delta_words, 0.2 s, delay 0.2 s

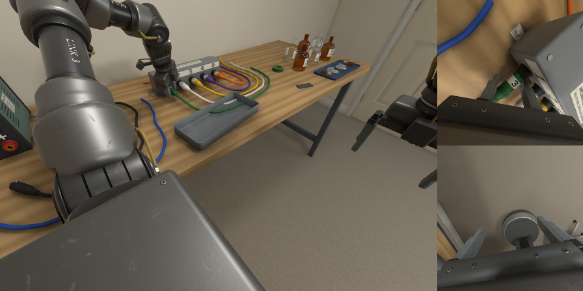R 344 276 238, 0 100 0, 62 0 -79, 110. L -206 374 726, -1 94 34, 23 -33 92, 45. Camera 1228, 0 70 72, 100 0 0

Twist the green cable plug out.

R right 0 L right 1 tipnear 2 ccw 2 tipleft 2 open 24
